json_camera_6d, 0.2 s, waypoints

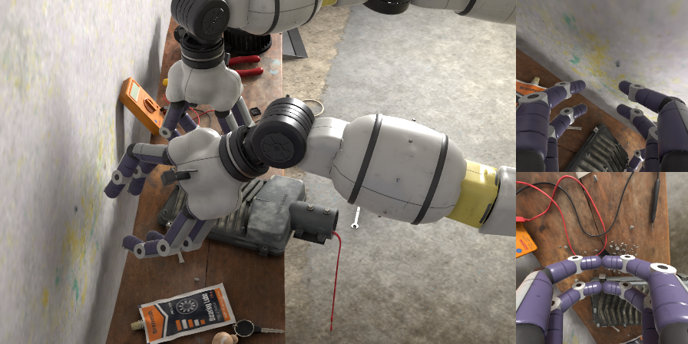R -106 -40 1519, 0 76 65, 94 22 -26, 0, tips 29 -12 210, 29 11 210, -29 12 211, -29 -13 211. L -216 73 1242, -76 39 51, -35 -92 18, 70, tips 29 48 233, 29 -48 233, -29 -47 232, -29 48 233. Camera 1035, -2 -73 -68
{"right": {"position": [-0.106, -0.040, 1.519], "rotation": [0.338, -0.609, 0.718, 0.941, 0.216, -0.260], "gripper": 0.000, "thumb": [0.029, -0.012, 0.210], "index": [0.029, 0.011, 0.210], "middle": [-0.029, 0.012, 0.211], "ring": [-0.029, -0.013, 0.211]}, "left": {"position": [-0.216, 0.073, 1.242], "rotation": [-0.543, 0.046, -0.838, -0.355, -0.918, 0.179], "gripper": 0.070, "thumb": [0.029, 0.048, 0.233], "index": [0.029, -0.048, 0.233], "middle": [-0.029, -0.047, 0.232], "ring": [-0.029, 0.048, 0.233]}}

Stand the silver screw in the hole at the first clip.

{"right": {"position": [-0.105, -0.039, 1.520], "rotation": [0.338, -0.601, 0.724, 0.941, 0.216, -0.260], "gripper": 0.000, "thumb": [0.029, -0.011, 0.209], "index": [0.029, 0.010, 0.208], "middle": [-0.029, 0.009, 0.209], "ring": [-0.029, -0.009, 0.209]}, "left": {"position": [-0.216, 0.073, 1.242], "rotation": [-0.543, 0.046, -0.838, -0.354, -0.918, 0.179], "gripper": 0.070, "thumb": [0.029, 0.047, 0.233], "index": [0.029, -0.048, 0.233], "middle": [-0.029, -0.048, 0.233], "ring": [-0.029, 0.048, 0.233]}}
